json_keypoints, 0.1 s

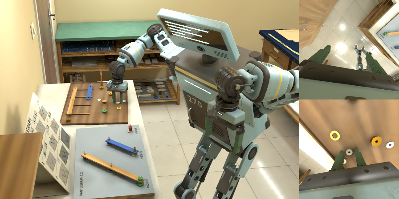R 212 -567 18, 0 0 -100, 62 -78 0, 32. L 452 418 389, 0 0 -100, 0 -100 0, 110. Base. Camera 1245 1063 1067, -54 -70 -47, -79 61 1
{"right": {"points": [212.1, -567.4, 138.0, 196.1, -546.8, 18.1, 228.4, -587.6, 18.0]}, "left": {"points": [452.2, 418.0, 508.8, 452.4, 353.1, 388.8, 452.3, 483.1, 388.8]}, "base": [0.0, 0.0, 0.000]}

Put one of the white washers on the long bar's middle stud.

{"right": {"points": [212.1, -567.2, 138.0, 201.7, -553.7, 18.1, 222.8, -580.4, 18.0]}, "left": {"points": [452.1, 418.1, 508.8, 452.4, 353.1, 388.8, 452.2, 483.1, 388.8]}}
